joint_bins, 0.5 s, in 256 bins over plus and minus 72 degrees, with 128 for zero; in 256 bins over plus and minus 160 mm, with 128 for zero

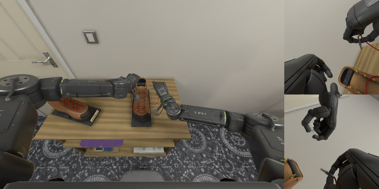R joints 55 44 -90 110 -46 -53 91, 574 -79 262, 83 10 -54, 47 41 79, 0, tips 15 31 91, 16 45 92, 6 38 54, -8 35 49, -18 34 44. L joints 84 35 -103 111 15 -57 73, 574 38 275, 44 1 -90, -80 47 -38, 6, tips 15 -26 90, 15 -53 92, 5 -36 62, -8 -34 56, -18 -33 50. Torso joints 849. Base. Head 0 50. Camera 131 0 714, 64 0 -77, 0 -100 0

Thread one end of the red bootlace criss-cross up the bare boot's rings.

122 122 135 116 134 133 151 0 128 128 128 128 128 128 128 128 128 128 128 128 128 128 128 97 127 135 120 62 128 169 18 128 128 128 128 128 128 128 128 128 128 128 128 128 128 128 127 128 128 128 128 128
